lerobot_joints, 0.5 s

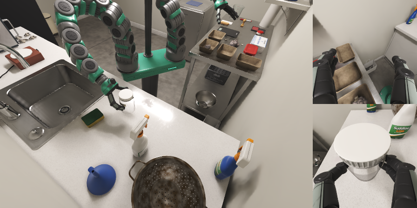R joints 43 4 28 33 2 11 -7, 512 -353 80, 64 51 -57, 62 -78 0, 67, tips 0 -43 145, 12 41 147, -12 42 147. L joints 102 -7 27 33 8 22 4, 233 475 293, 84 9 -53, 5 -99 -10, 126, tips 0 75 145, 12 -74 147, -12 -74 147. Camera 996 -427 659, -56 29 -78, 41 91 5
{"right_j1.pos": 42.5, "right_j2.pos": 4.3, "right_j3.pos": 27.8, "right_j4.pos": 32.8, "right_j5.pos": 2.0, "right_j6.pos": 11.3, "right_j7.pos": -7.4, "right_grip.pos": 53, "right_thumb_x.pos": 0.0, "right_thumb_y.pos": -42.7, "right_thumb_z.pos": 145.3, "right_index_x.pos": 11.5, "right_index_y.pos": 40.6, "right_index_z.pos": 146.7, "right_middle_x.pos": -11.5, "right_middle_y.pos": 41.7, "right_middle_z.pos": 146.7, "left_j1.pos": 102.4, "left_j2.pos": -7.5, "left_j3.pos": 27.0, "left_j4.pos": 32.8, "left_j5.pos": 8.2, "left_j6.pos": 22.0, "left_j7.pos": 4.4, "left_grip.pos": 100, "left_thumb_x.pos": 0.0, "left_thumb_y.pos": 75.2, "left_thumb_z.pos": 145.4, "left_index_x.pos": 11.5, "left_index_y.pos": -74.1, "left_index_z.pos": 146.5, "left_middle_x.pos": -11.5, "left_middle_y.pos": -74.1, "left_middle_z.pos": 146.5}

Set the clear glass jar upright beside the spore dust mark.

{"right_j1.pos": 45.0, "right_j2.pos": 4.3, "right_j3.pos": 28.0, "right_j4.pos": 33.6, "right_j5.pos": -1.8, "right_j6.pos": 14.1, "right_j7.pos": -12.1, "right_grip.pos": 41, "right_thumb_x.pos": 0.0, "right_thumb_y.pos": -10.2, "right_thumb_z.pos": 137.4, "right_index_x.pos": 11.5, "right_index_y.pos": 15.0, "right_index_z.pos": 141.9, "right_middle_x.pos": -11.5, "right_middle_y.pos": 15.7, "right_middle_z.pos": 141.7, "left_j1.pos": 102.4, "left_j2.pos": -7.5, "left_j3.pos": 27.0, "left_j4.pos": 32.8, "left_j5.pos": 8.2, "left_j6.pos": 22.0, "left_j7.pos": 4.4, "left_grip.pos": 100, "left_thumb_x.pos": 0.0, "left_thumb_y.pos": 75.2, "left_thumb_z.pos": 145.4, "left_index_x.pos": 11.5, "left_index_y.pos": -74.1, "left_index_z.pos": 146.5, "left_middle_x.pos": -11.5, "left_middle_y.pos": -74.1, "left_middle_z.pos": 146.5}
